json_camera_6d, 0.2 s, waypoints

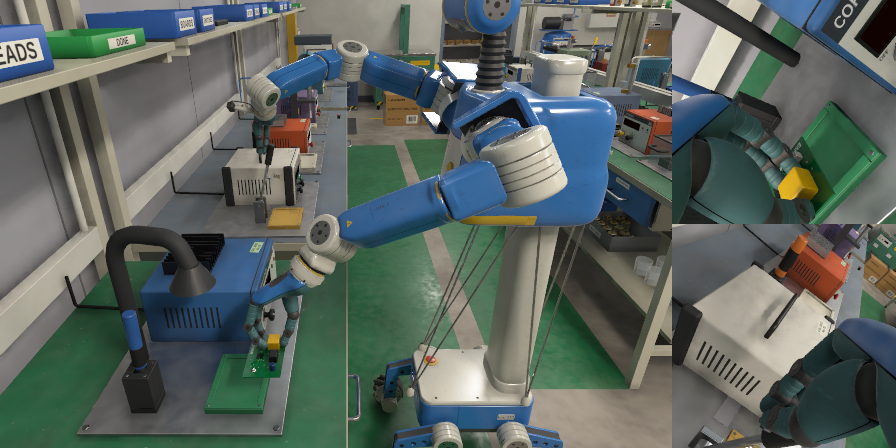R -230 -227 1417, -12 89 44, 2 -44 90, 0, tips 15 41 124, 22 51 126, 4 49 125. L -114 211 853, -2 98 20, 100 2 -1, 19, tips 15 -29 124, 22 -63 125, 4 -64 125. Base. Camera 655, -2 -90 -44
{"right": {"position": [-0.230, -0.227, 1.417], "rotation": [-0.992, -0.119, -0.033, 0.022, -0.439, 0.898], "gripper": 0.000, "thumb": [0.015, 0.041, 0.124], "index": [0.022, 0.051, 0.126], "middle": [0.004, 0.049, 0.125]}, "left": {"position": [-0.114, 0.211, 0.853], "rotation": [0.011, -0.199, 0.980, 1.000, 0.022, -0.006], "gripper": 0.019, "thumb": [0.015, -0.029, 0.124], "index": [0.022, -0.063, 0.125], "middle": [0.004, -0.064, 0.125]}, "base": [0.000, 0.000, 0.000]}

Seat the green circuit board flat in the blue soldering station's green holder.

{"right": {"position": [-0.230, -0.227, 1.419], "rotation": [-0.991, -0.130, -0.043, 0.018, -0.438, 0.899], "gripper": 0.000, "thumb": [0.016, 0.045, 0.123], "index": [0.021, 0.048, 0.125], "middle": [0.004, 0.049, 0.125]}, "left": {"position": [-0.143, 0.239, 0.867], "rotation": [0.010, -0.196, 0.981, 1.000, 0.026, -0.005], "gripper": 0.005, "thumb": [0.016, -0.042, 0.121], "index": [0.021, -0.056, 0.123], "middle": [0.004, -0.060, 0.124]}, "base": [0.000, 0.001, 0.000]}
